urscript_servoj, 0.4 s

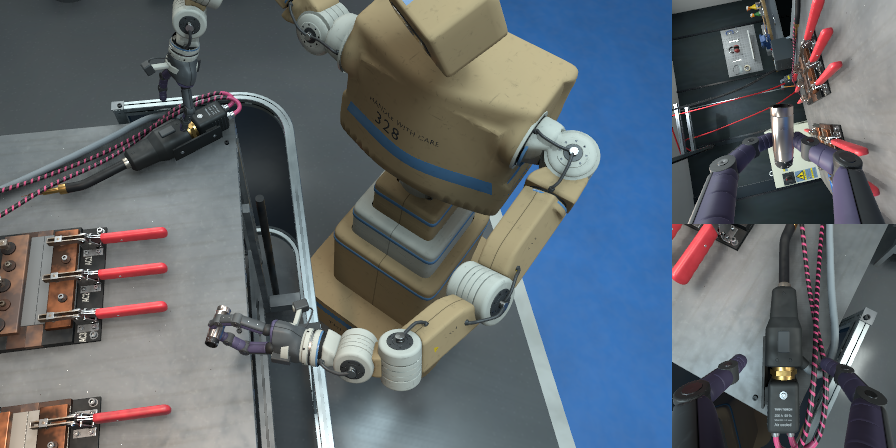R joints 22 120 -4 132 -68 12 -117, 322 -487 119, 35 -11 -93, -33 -94 -1, 85, tips 0 -51 146, 0 51 147. L joints 74 3 -27 41 -52 6 20, 651 -35 188, 43 -90 -8, 12 14 -98, 14, tips 0 15 145, 0 -16 146. Torso joints 337. Camera 823 324 1163, -41 -29 -87, -60 80 2
servoj([0.3765, 2.0909, -0.0613, 2.3120, -1.1892, 0.2010, -2.0339]) # right
rq_move(82) # right
set_thumb([0.000, -0.051, 0.146]) # right
set_index([0.000, 0.051, 0.147]) # right
servoj([1.2986, 0.0447, -0.4630, 0.7179, -0.9140, 0.1085, 0.3416]) # left
rq_move(226) # left
set_thumb([0.000, 0.015, 0.145]) # left
set_index([0.000, -0.016, 0.146]) # left
set_torso([0.337])

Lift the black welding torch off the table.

rq_move(81) # right
set_index([0.000, 0.050, 0.146]) # right
servoj([1.3677, 0.0343, -0.4672, 0.5598, -0.9033, 0.1604, 0.3730]) # left
rq_move(255) # left
set_thumb([0.000, -0.016, 0.126]) # left
set_index([0.000, 0.028, 0.115]) # left
